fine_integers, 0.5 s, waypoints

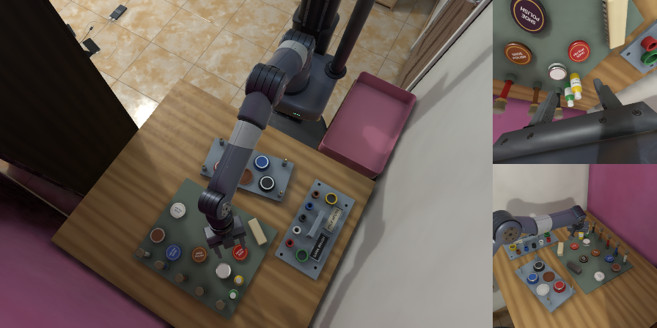R 768 99 132, 32 34 -88, -73 69 0, 66. Base. Camera 824 168 1116, -31 -14 -94, -44 90 1
76804,9892,13185,-10622,24629,2596,6551,0,0,0

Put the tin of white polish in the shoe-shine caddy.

83351,9797,11566,-9926,23755,2939,6551,-13,-7,-3
